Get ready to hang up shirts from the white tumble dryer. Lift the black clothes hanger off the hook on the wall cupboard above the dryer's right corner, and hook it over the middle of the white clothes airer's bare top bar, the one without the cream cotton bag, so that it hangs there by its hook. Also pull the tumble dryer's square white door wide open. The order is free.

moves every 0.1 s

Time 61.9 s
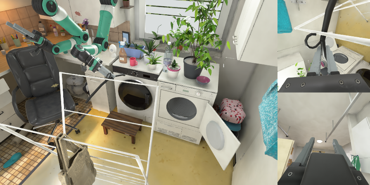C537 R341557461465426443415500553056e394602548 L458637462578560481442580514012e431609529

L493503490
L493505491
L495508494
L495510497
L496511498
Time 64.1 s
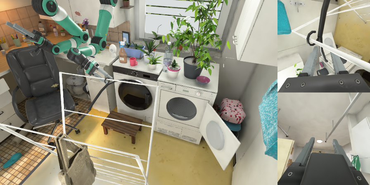C537 R341557461465425444415500553056e394602548 L452640460578560480442580514035e428607526

L486486523500509500500
L495490538500517500523
L504494549500523500500
L509496553500525500510
L510497546500523499500
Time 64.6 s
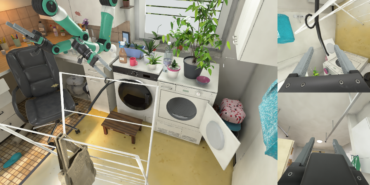C537 R341556461465425444415500553056e394602548 L450635476569561461446580527064e435618547

L508498536500518499500
L505498520500510499500
L502500509
hold
hold
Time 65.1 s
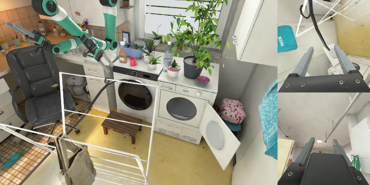C537 R341557461465425444415500553056e394602548 L452635485562560450452580536064e443621561

hold
hold
hold
hold
hold
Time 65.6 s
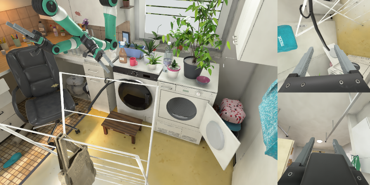C537 R341557461465425443415500553056e394602548 L452635485563560450452580536064e443621561

hold
hold
hold
hold
hold
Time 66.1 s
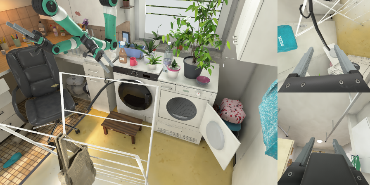C537 R341557461465425443415500553056e394602548 L452635485563560450452580536064e443621561

hold
hold
hold
hold
hold
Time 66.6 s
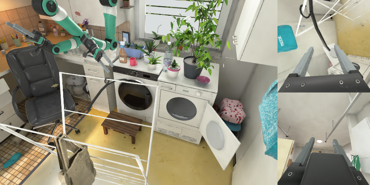C537 R341557461465425443415500553056e394602548 L452635485563560450452580536064e443621561

hold
hold
hold
hold
hold
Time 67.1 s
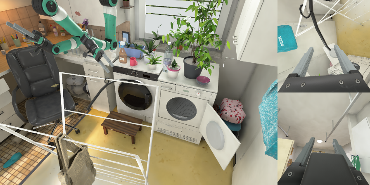C537 R341557461465425443415500553056e394602548 L452635485563560450452580536064e443621561

hold
hold
hold
hold
hold
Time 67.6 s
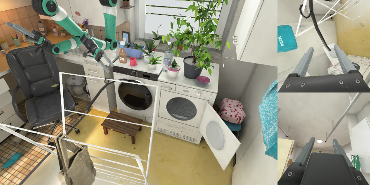C537 R341557461465425443415500553056e394602548 L452635485563560450452580536064e443621561

hold
hold
hold
hold
hold
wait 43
done
